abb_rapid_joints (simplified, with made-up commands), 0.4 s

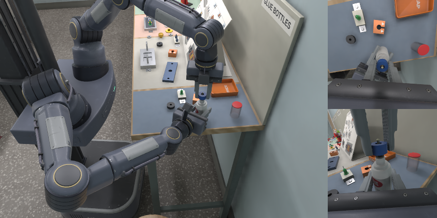R joints -119 -78 -116 103 3 17 73, 553 -100 42, 49 85 -18, 87 -50 0, 40. L joints -42 65 -18 48 -1 79 117, 547 -110 116, 0 0 -100, 99 -11 0, 27. Torso joints 486. Base. Camera 486 -771 681, -8 72 -69, 100 8 -3
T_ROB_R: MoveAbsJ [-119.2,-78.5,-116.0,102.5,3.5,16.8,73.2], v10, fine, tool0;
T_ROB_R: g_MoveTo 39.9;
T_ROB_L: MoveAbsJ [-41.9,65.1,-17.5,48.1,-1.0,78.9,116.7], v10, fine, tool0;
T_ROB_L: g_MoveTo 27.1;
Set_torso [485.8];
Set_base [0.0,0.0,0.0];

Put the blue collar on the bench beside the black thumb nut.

T_ROB_R: g_MoveTo 32.4;
T_ROB_L: MoveAbsJ [-44.4,57.2,-15.3,56.1,-3.8,79.2,105.1], v150, fine, tool0;
T_ROB_L: g_MoveTo 21.2;
